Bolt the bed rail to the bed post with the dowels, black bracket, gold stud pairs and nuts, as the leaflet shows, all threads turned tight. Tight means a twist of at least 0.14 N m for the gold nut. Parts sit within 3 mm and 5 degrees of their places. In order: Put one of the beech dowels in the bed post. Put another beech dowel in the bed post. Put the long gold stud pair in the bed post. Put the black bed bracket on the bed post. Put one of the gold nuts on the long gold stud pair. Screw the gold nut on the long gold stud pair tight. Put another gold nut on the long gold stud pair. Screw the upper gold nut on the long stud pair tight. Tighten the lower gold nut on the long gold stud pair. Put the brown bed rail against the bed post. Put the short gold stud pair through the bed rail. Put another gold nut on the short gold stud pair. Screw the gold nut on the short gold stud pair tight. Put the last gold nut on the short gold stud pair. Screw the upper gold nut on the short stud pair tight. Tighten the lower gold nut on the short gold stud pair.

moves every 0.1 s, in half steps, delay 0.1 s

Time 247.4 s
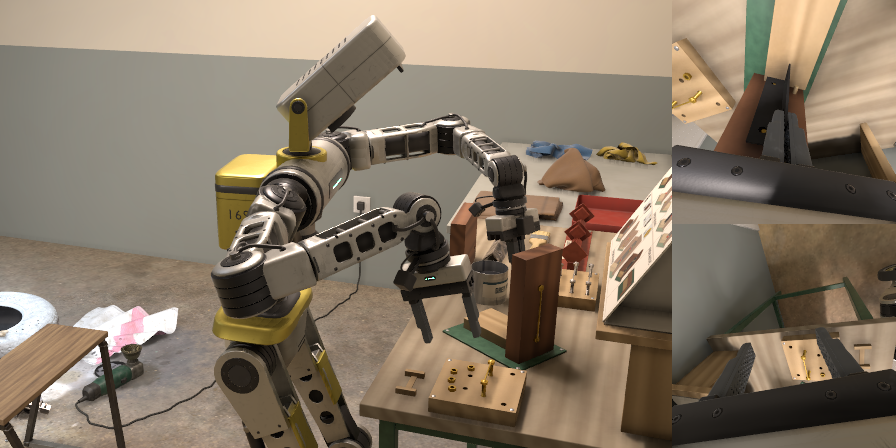C519 R545656553529595494411530534072e464622532 L594670652515596479582500558003e568614734

L506498492
L506498492
hold
hold
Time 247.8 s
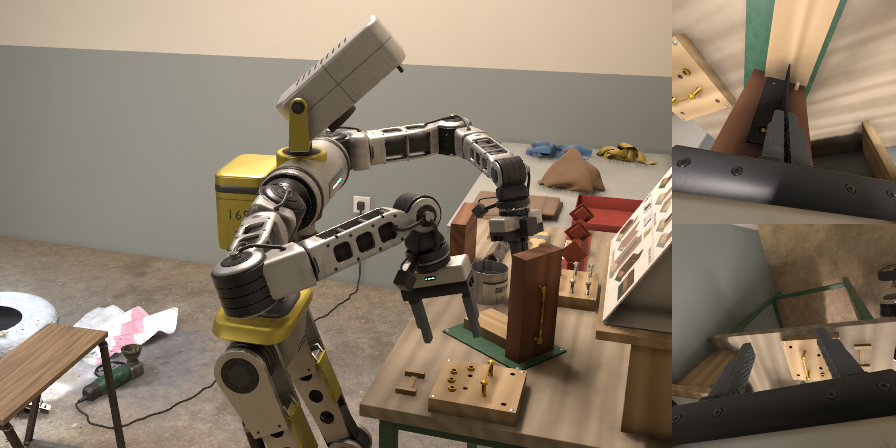C519 R545656553529595494411530534072e464622532 L595670650515597479582500558003e568614732

hold
L500500498500500500510
L502500498500500500507
L500498500
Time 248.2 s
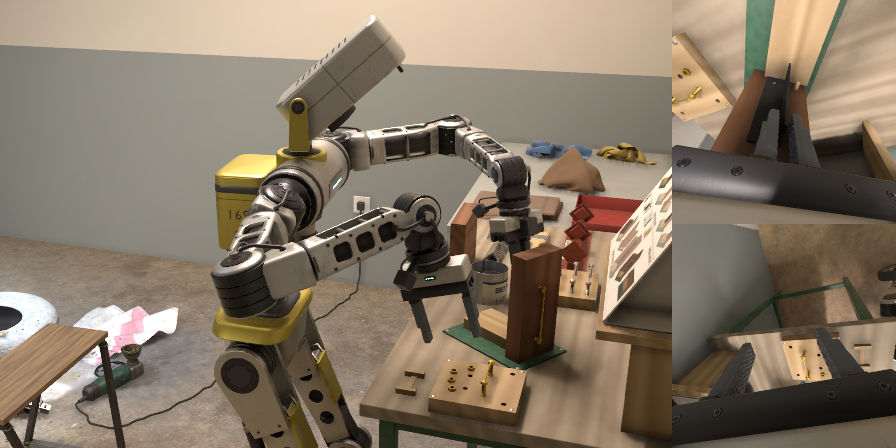C519 R545656553529595494411530534072e464622532 L595670650515597479582500557013e568614731

L498490504
L496478506
L493462512
L489452516
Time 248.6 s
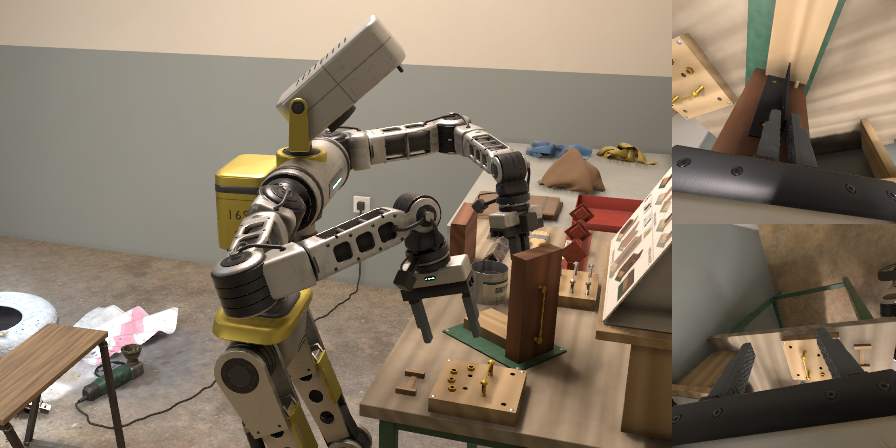C519 R545656553529595494411530534072e464622532 L595667650515597479582500558010e568613732

L487456519e491472518
L487468519
L490482510
hold
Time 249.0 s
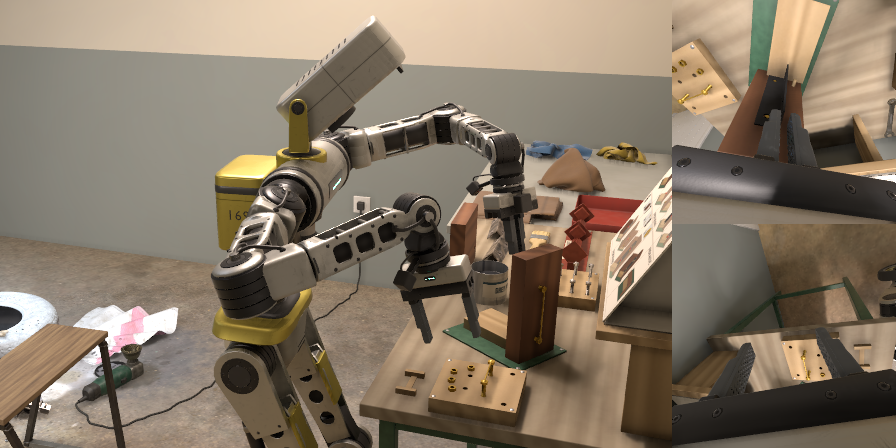C519 R545656553529595494411530534072e464622532 L592658654515596479582500558010e566609736

hold
hold
L476502493496504500511
L447506482492508498500
L417512467484514497500
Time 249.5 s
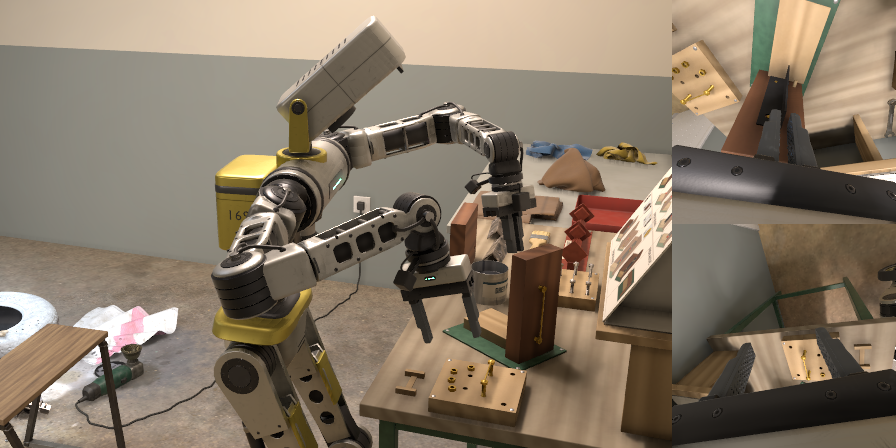C519 R545656553529595494411530534072e464622532 L590658654515596478582500557019e566608736

L398518454476520495500
L396528442468528493500
L405538432462534492500
L425554421457536488500e508562490
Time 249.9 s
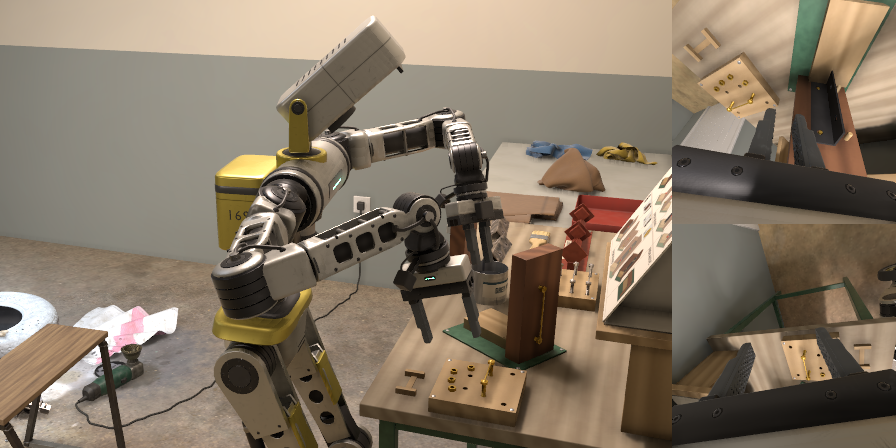C519 R545656553529595494411530534072e464622532 L570662644514590460590505544021e566613739

L446568416455534486500
L475582417459530486500
L501590422465526485500
L521592431473518487500
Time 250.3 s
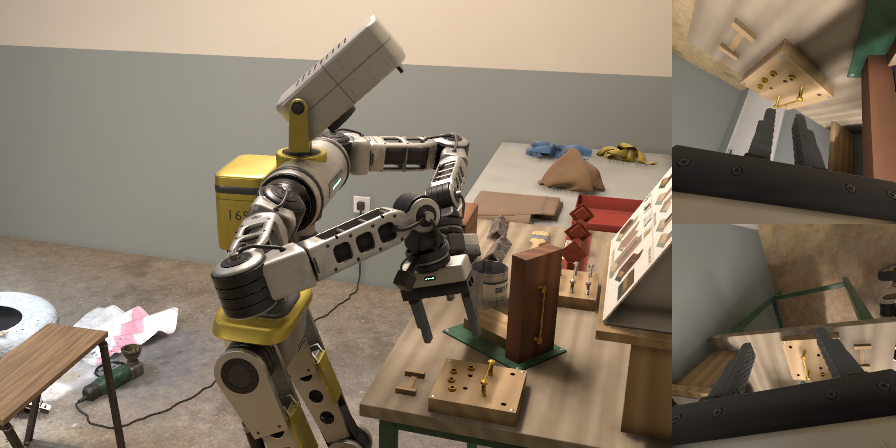C519 R545656553529595494411530534072e464622532 L559676627509573432598505519021e567629735

L532586443480512491500
L526568461488506495500
L515546477496502496500
L508522490
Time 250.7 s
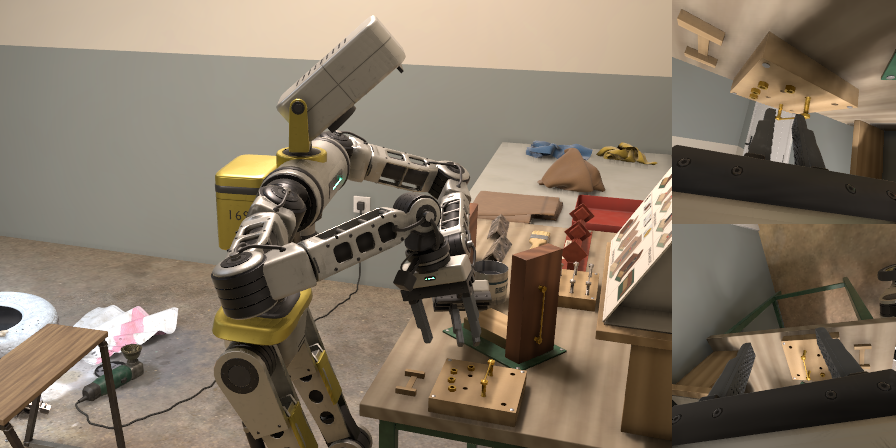C519 R545656553529595494411530534072e464622532 L563693615506561421600501508021e566643728

hold
hold
hold
hold
L500512494
